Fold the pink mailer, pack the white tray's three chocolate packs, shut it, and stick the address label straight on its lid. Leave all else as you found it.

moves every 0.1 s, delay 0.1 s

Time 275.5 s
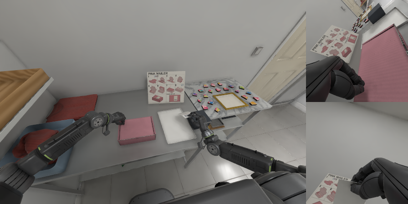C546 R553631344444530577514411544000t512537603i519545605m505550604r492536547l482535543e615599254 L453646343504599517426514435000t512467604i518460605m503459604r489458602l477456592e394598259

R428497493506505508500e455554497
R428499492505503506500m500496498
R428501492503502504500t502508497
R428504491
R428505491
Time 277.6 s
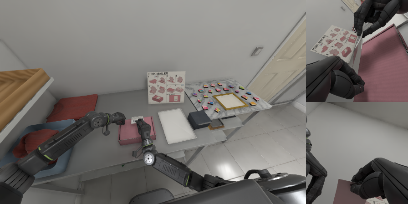C546 R479635337446520582523410537000t513537604i519545605m505549604r492536547l482535543e561633257 L453646343504599517426514435000t512466604i518459605m503459604r489458602l477456592e395598259

R501521494499501494500
R501522492497500495500
R502522490495500497500
R502521490493500498500
R503521489491500498500
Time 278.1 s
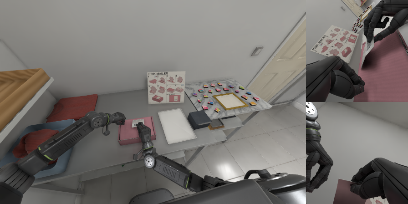C546 R479644335448526581517410540000t513537604i519545605m505548603r492536547l482535543e561633255 L453646343504599517426514435000t512467604i518460605m503459604r489458602l477456592e395598259

R502519491491500498500
R502514493493500499500
hold
hold
hold
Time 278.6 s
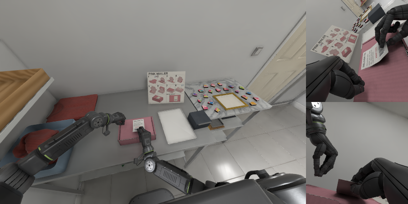C546 R479650332448535578516414548000t513537604i519545605m505548603r492536547l482535543e561633252 L453646343504599517426514435000t512467604i518460605m503459604r489458602l477456592e395598259

hold
hold
Li500499500
hold
R502499499 Lt500497499
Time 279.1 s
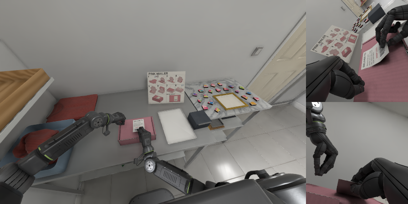C546 R479650332448535578515414549000t513537604i519545605m505548603r492536547l482535543e561633251 L453646343504599517426514435000t512467604i518460605m503459604r489458602l477456592e395598259

hold
hold
hold
L517501505
R501499500 L532502512
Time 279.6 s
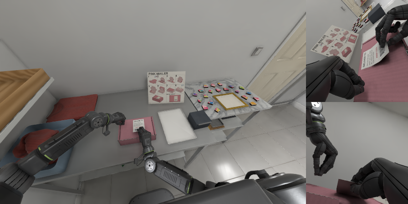C546 R480650332448535578515414549000t513537604i519545605m505548603r492536547l482535543e561633251 L454646343504599517426514435000t511467604i518460605m503459604r489458602l477456592e395598259

L546503518
R501499500500499500500 L549503520
L545506517
Rt501505498i500496498m499499499 L538509513
R501499499 L526513507
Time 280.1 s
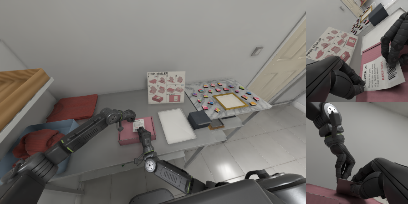C546 R479650332448535578515414549000t513537604i520545605m505548603r492536547l482535543e561633251 L471649350504599516426514435000t511467604i518460605m503459604r489458602l477456592e408603269

Ri500497499 L517515503
Rt501505499i499497499m500498499 L508516501
L504514500t501496499
L501511499t501495498i500500499m500501500
Lt502490496i500503498m500502499
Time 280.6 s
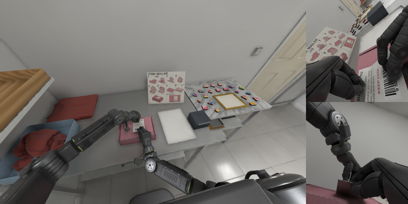C545 R480650333448535578515414548000t512537604i520545605m505549603r492536547l482535543e561633253 L475653352504598517426514435000t510466604i518460605m503459605r489458602l477456592e412605272

Rt502507497i499496499m500497499 Lt503489496m500503499
Rt503509496m500496498 Lt503490497
R501499501i499495498 Lt503494498i500503498r500504500l500504500
R501497501t502507498i499497499m500497499 Lt503495499
R501496501t501502500i500499500m500499500 Lt503494499i499502499r500501500l501500500
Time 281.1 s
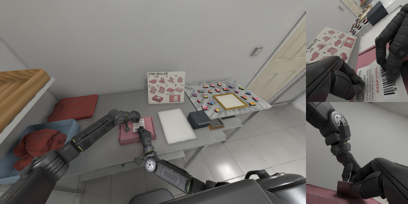C545 R480650333448535578515414549000t512537604i520544605m505549603r492536547l482535543e561633253 L475653352504598517426514435000t510465603i519462604m503459605r489461602l476459592e412605272

R501495499t500499500i500501500m500501500 Li499502499r500501500l500501500
R501496495t500498500i500502500m500501500 Li499503499l500501500
R502498491t500498500i500503500m500502500 Lt503492498i499501499m501501499r500497500l500498500
R503499487t501499499i500504500m500503500 Lt503491498m501502499
R503499484t503495499i500507500m500507500r500499501l500500501 Lt503490497i499503499
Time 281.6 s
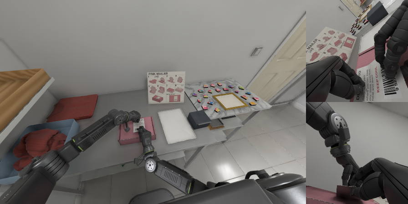C545 R480649331448535578515414549006t508530605i520547605m505551604r492536547l482535543e562634251 L475653352504598517426514435000t511465604i518461604m504459605r489459602l477458592e412605272

R504498482t505494499m500506501r500499504l501498502 Lt503489496
R504498481t506495499i500505500m500503501r500499503l500499504
R503498485t506497499i500502500m500500501r500499506l500499503
Rt506499499m500498501
Rm500497501l500500503
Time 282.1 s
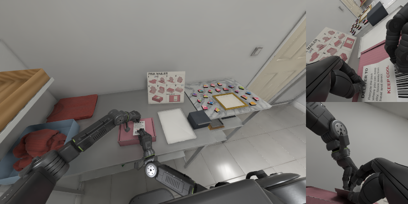C545 R481648327448535578515414548020t511522604i520553605m505556605r492534553l482533546e563633248 L476653352504598517426515435000t511463603i518460605m504458605r489458602l477456592e412605271

Rt506501499r500500502
Rt506502499
Rl501500502
R501500495t503502500
R501500494t498501501e504500499
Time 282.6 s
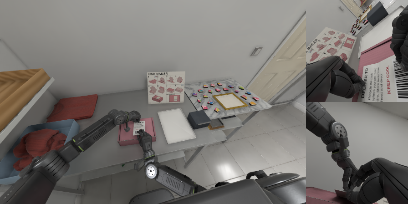C545 R481648326448535578515414548017t516524603i520553605m505554606r492534555l482533550e564633247 L475653353504598517426515435000t511462603i518460605m504458605r489458602l477456592e412605272

R510496493498499499500t496501501 L500507494e497500498
R524488495496498496500 L503505484
R539482499493496493500t498496500i500504500m500504499 L506503473m500504498
R550478503492495491500m500504500 L508504463i499508497m500506498r500504500l500503500
R556478506491495491500t500495500i500505500m500505500e554480487 L507504459l500504500
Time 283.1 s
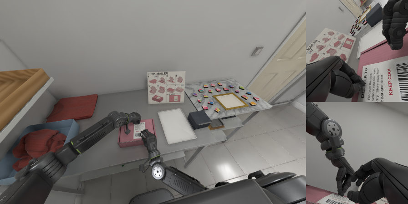C546 R491644323448544573508417555022t512522604i520556605m505556605r492534555l482533550e576630241 L477653346504598517426515435000t510462603i518460605m503457606r489458602l477457592e409606267

R559478510491495491500t500495500i500505500m500505500 L506504459
R559480513491495491500t500495500i500505500m500505500 L505505460
R559480515492495491500t500493500i500507500m500507500 L505505461
R548483512493496493500i500505500 L509505466
R531489507 L517505476
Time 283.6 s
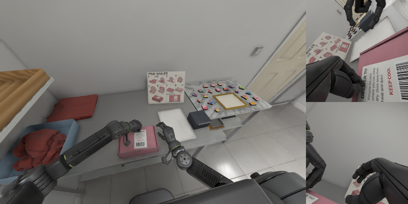C546 R515637328449559563493424565038t512514604i520565605m505565605r492534556l482533550e598619241 L479653331504598518426515435000t510462603i518461605m503458606r489462602l477460592e405610259

R513495502498499498500 L520505492
L517505508
L510505521
L503504531
L498504536
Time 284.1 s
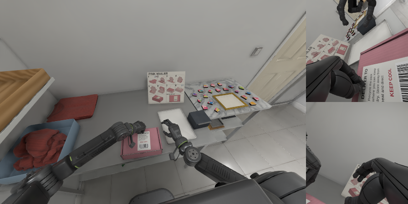C545 R518635329450561561491426566040t512513604i520566605m505566605r492534555l482533550e602616244 L485653334504598517426514435000t510463603i518461604m503459606r489462602l477460592e410611264

L495504538t503492497i499504498m501503498r500497500l500498500
L494503538r500496500l500496500
L494503538t503491497
L489503531i499507497m500505498r500502500l500501500
L480503519l500503500
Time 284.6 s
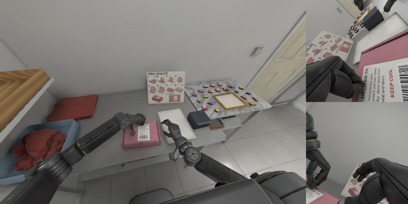C545 R518635329450561561491426566040t512513604i520566605m505566605r492534555l482533550e602616243 L483653349504599516425514435000t511463603i518461604m504458606r489459602l477457592e415607272

L470503507i499504498m500503498r500500501l500502500
L463503498r500498500l500497500
L466503489i499506498m500505498r500501500l500501500
L477503479i500504498m500504498r500499500l500497500
L489504470i500506498m501506498r500503500l500502500
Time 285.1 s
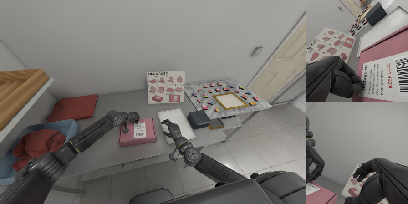C546 R518636329450561561491426566040t512513604i520566605m505566605r492534555l482533550e602616242 L472653348504598517426515435000t510462603i517461605m503457606r489460602l477459592e408605268

L497504464e483503479
L501504462
L502505460
L503505460
L503505460
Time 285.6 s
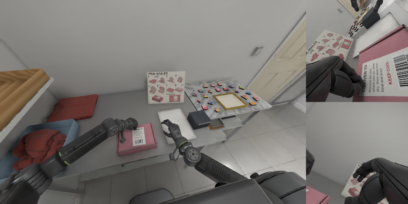C546 R518636329449561561491426566040t512513604i520566605m505566605r492534555l482533550e602616242 L472653334504598518426515435000t511462603i518461605m504458606r489462602l477460592e401607259

L501500466499499500500
L497491477500498499500
L487482487500497499500t503494498i499505498m500504498r500498500l500499500
L474475494501496498500t502501500i499498500m500498499r500494500l498495500
L461474496502496498500t502505501i499495500m499495500r500494500l500493500
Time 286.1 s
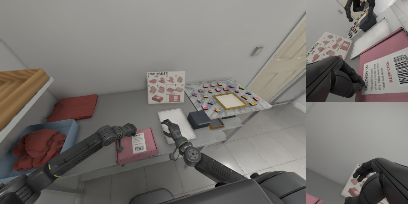C546 R518635329450561561491426566040t512513604i520566605m505566605r492534556l482533550e602616242 L469648326504598518428516433000t511463603i519460605m504457606r489460602l477459592e396606252

L450476497502495498500t502512502i499487501m500492500r500489500l499487501
L444478497502496498500t502507502i500493501m500496500r500493500l501495500
L441480497502495498500t501509500i500490500m500492499r500491500l501492500
L450483497502496498500t500511500i500489500m500490499r500489500l501490499
L468489498t500515500i500485500m500485500r500485500l499485500
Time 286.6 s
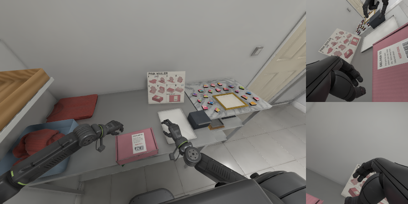C546 R518635329450561561491426566040t512513604i520566605m505566605r492534556l482533550e602616242 L448639325506597522433520429017t512475604i518446605m503446605r489447602l477445592e384594242

L486495498t500512500m500488500l500488500
Lr500492500
Ll501497499
hold
Ll500499500
hold
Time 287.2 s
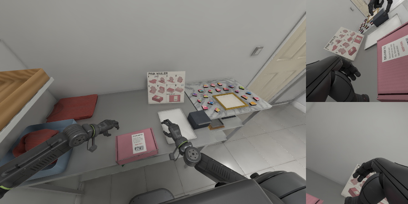C546 R518635329450561561491426566040t512513604i520566605m505566605r492534555l482533550e602616242 L445638325506597522434521428040t512487604i518435606m503434605r489434602l477432592e382592240

L500500499
R500500499
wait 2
R496503488501499497500t500503500i500499500m500499500 L507503483500498499500t500495500i500506499m500505500r500505500l500504500
R493506477501497493500t501508499i499497499m500497499r500500499l500500499 L514505466500496497500
R490508467502496490500t500502500i500499500m500499500r499500500l500499500 L520507453500495496500t500495500i500506500m500505500r500505500l500504500
R489508464502496489500t500505500i500497500m500497500r500500499l500500499 L523507448500495496500t500496500i500504500m500505500r500505500l500504500
R488509464502496489500t500497501i500500501m500500501r500500501l500500501 L523508448500494496500t500496500i500504500m500505500r500505500l500504500
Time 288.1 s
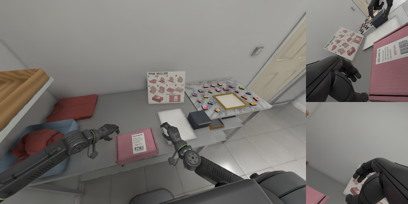C546 R516638322453564561484426565034t513517604i520564605m505564605r492534555l482533550e603615239 L449640315508597522437522425030t512482604i518441605m503440605r489439602l477436592e381593231

R488510466502496489500 L523508448500494496500t500496500i500505500m500505500r500505500l500504500
R489511467502495489500t500497500i500501500 L523508449500494496500t500496500i500504500m500505500r500505500l500504500
R489511469502495490500 L523508449500494496500t500496500i500504500m500505500r500505500l500505500
R490513472501496491500l500500499 L523509451500494496500t500496500i500505500m500505500r500505500l500505500
R490513477501497493500 L522510454500495496500t500496500m500505500r500505500l500506500
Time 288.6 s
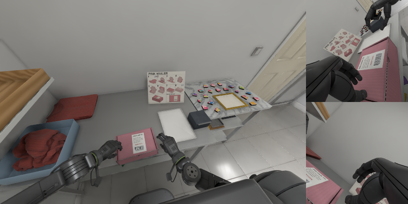C546 R511642309459569560469428562036t513515604i520564605m505564606r492534556l482533551e603615235 L458644294512597523445526420017t513477604i518447605m503447605r489447602l477443592e383597217

R490516483501498495500 L520515463500496497500t500496500i500505500m500505500r500505500l500506500
R491517488501498496500 L518520472499497498500t500495500i500505500m500505500r500505500l500506500
R492520494 L517527485t500495500i500505500m500505500r500505500l500506500e517520487
R492521498 L515533495499499499500t500495500i500505500m500505500r500505500l500506500e518522494
R493521501 L515537502t500495500i500504500m500504500r500504500l500505500e520524499
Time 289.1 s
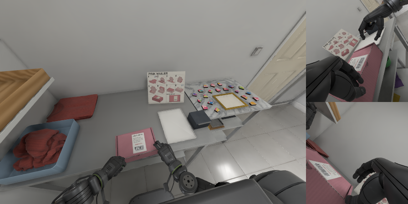C545 R507649303462570560463429560036t513515604i520564605m505564606r492534556l482533550e599617233 L465651282514596524451527418003t513470605i518455605m503455605r489455602l477452592e389604208

R493520504 L513536507t500495500e520523502
R494514512500501500500 L507526515500501500500t500496500e513518511
R495508521 L501513525t500495498i499504498m500502499e505511521
R496503529500502500500 L496504532500502500500t501491497i499506498m500502499
R496501532500503500500 L494500536500503500500t501492497
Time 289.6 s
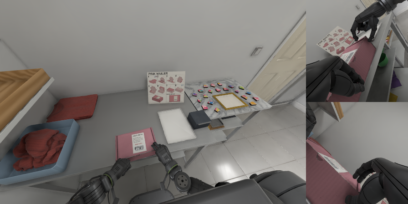C545 R504655308463570561463429560036t513515604i520564605m505564606r492534556l482533550e594621236 L469662288515596523450528418000t512465605i518457605m503459605r489458602l477457592e394611213

R496500533 L494500537500503500500t501496499i500504499
R496499533500503500500 L494499537500503500500i500504499m500501500
R496499532500503500500 L494499537500503500500
R496500530500503500500 L495496534500503500500t501497499i499503499
R498503522 L498485523500505502500i499502499
